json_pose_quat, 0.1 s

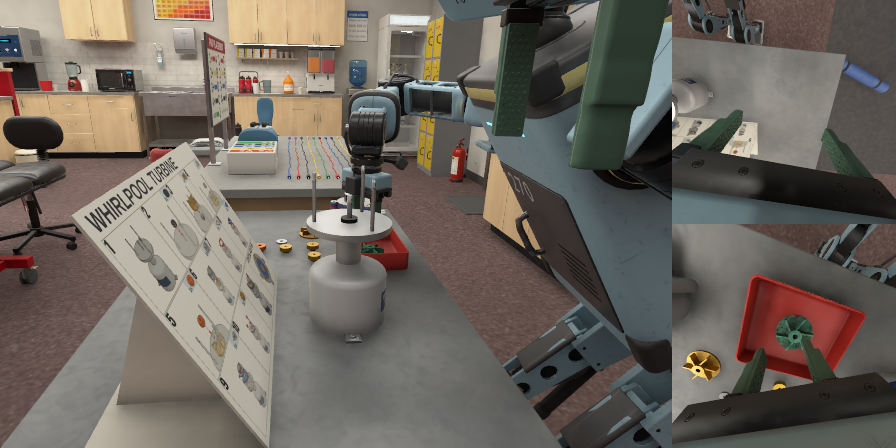R 374 -211 68, 0 1 -100, -63 77 1, 50. L 295 418 348, 0 0 -100, 0 100 0, 110. Base. Camera 408 682 375, 3 -95 -32, -100 -4 1
{"right": {"position": [0.374, -0.211, 0.068], "rotation": [0.001, 0.336, -0.942, -0.003], "gripper": 0.050}, "left": {"position": [0.295, 0.418, 0.348], "rotation": [0.000, -0.001, 1.000, 0.000], "gripper": 0.110}, "base": [0.000, 0.000, 0.000]}

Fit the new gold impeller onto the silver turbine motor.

{"right": {"position": [0.415, -0.247, 0.076], "rotation": [0.002, 0.335, -0.942, -0.004]}}
